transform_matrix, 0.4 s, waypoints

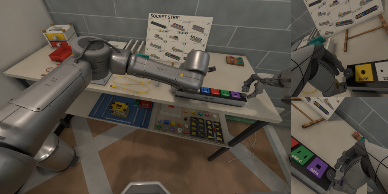R 539 -530 919, 0 0 -100, 98 -18 0, 26, tips 15 30 134, 26 72 135, 7 73 135, -11 43 72. L 607 -184 919, 0 0 -100, -97 -23 0, 26, tips 15 -31 134, 26 -73 135, 7 -72 135, -11 -43 72. Base. Camera 132 -4 1370, 66 -2 -75, -3 -100 0
right matrix: 0.179 0.984 0.003 0.539 0.984 -0.179 -0.002 -0.530 -0.001 0.003 -1.000 0.919; gripper: 0.026; thumb: 0.015 0.030 0.134; index: 0.026 0.072 0.135; middle: 0.007 0.073 0.135; ring: -0.011 0.043 0.072
left matrix: 0.235 -0.972 0.004 0.607 -0.972 -0.235 -0.003 -0.184 0.004 -0.003 -1.000 0.919; gripper: 0.026; thumb: 0.015 -0.031 0.134; index: 0.026 -0.073 0.135; middle: 0.007 -0.072 0.135; ring: -0.011 -0.043 0.072
base: 0.000 0.000 0.000

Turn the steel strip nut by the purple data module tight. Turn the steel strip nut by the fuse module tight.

right matrix: 0.180 0.984 0.002 0.531 0.984 -0.180 -0.004 -0.492 -0.003 0.002 -1.000 0.919; thumb: 0.016 0.031 0.134; index: 0.026 0.072 0.136
left matrix: 0.235 -0.972 0.001 0.630 -0.972 -0.235 0.002 -0.217 -0.002 -0.001 -1.000 0.919; gripper: 0.027; thumb: 0.015 -0.029 0.134; index: 0.025 -0.072 0.136
base: 0.000 0.000 -0.001
